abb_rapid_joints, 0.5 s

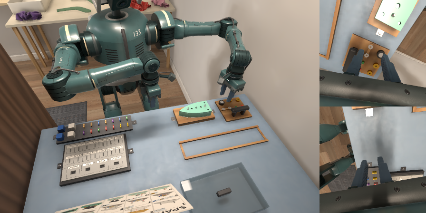R joints 97 10 -87 102 -82 93 3, 360 39 152, -1 0 -100, 100 0 -1, 23. L joints 91 76 -86 106 92 -94 -56, 415 392 117, 0 -1 -100, -100 -7 0, 39. Torso joints 376. Base. Camera 893 -123 743, -63 24 -74, 35 94 0
T_ROB_R: MoveAbsJ [97.2,9.7,-86.6,102.0,-81.6,92.8,2.6], vmax, fine, tool0;
T_ROB_R: g_MoveTo 22.7;
T_ROB_L: MoveAbsJ [90.6,75.9,-86.4,105.5,91.7,-93.8,-56.1], vmax, fine, tool0;
T_ROB_L: g_MoveTo 39.5;
Set_torso [376.3];
Set_base [0.0,0.0,0.0];

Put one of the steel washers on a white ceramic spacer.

T_ROB_L: MoveAbsJ [84.5,76.3,-88.8,103.2,88.0,-86.4,-55.7], vmax, fine, tool0;
T_ROB_L: g_MoveTo 27.0;
Set_base [0.1,0.1,0.0];
